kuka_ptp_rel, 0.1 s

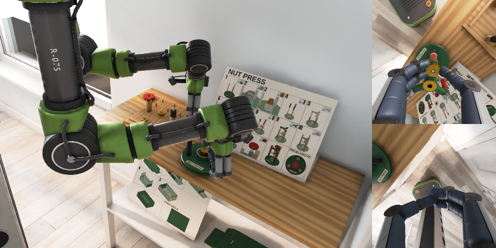R joints 18 -7 108 41 -99 96, 422 -255 177, 0 0 -100, -28 -96 0, 0, tips 0 -4 128, 12 4 130, -12 5 130. L joints -34 15 85 -40 -99 -96, 515 9 199, -1 0 -100, 55 83 -1, 17, tips 0 18 145, 12 -16 146, -12 -17 146. Torso joints 828. Base. Camera -32 -770 770, 47 69 -55, 85 -52 7

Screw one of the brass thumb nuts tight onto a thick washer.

L: PTP_REL {A1 0.66, A2 -1.73, A3 2.24, A4 3.09, A5 5.67, A6 -8.58}
L: GRIP(1.8)
